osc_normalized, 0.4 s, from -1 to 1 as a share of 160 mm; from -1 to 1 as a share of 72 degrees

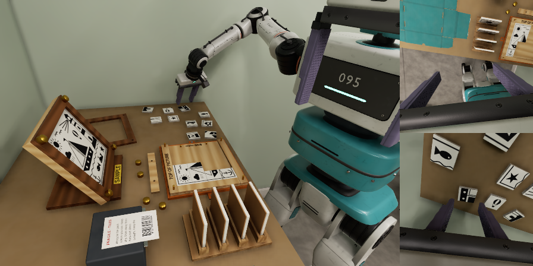R 209 -667 913, -2 -45 -89, 100 -2 -1, 59. L 358 105 1237, 0 0 -100, 0 -100 0, 128. Base. Camera 708 260 1391, -46 -71 -53, -85 52 5

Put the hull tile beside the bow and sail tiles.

[-0.006, -0.021, -0.010, -0.008, -0.006, -0.009, 0.07, 0.000, 0.000, 0.000, 0.000, 0.000, 0.000, -1.00, 0.000, 0.000, 0.000]
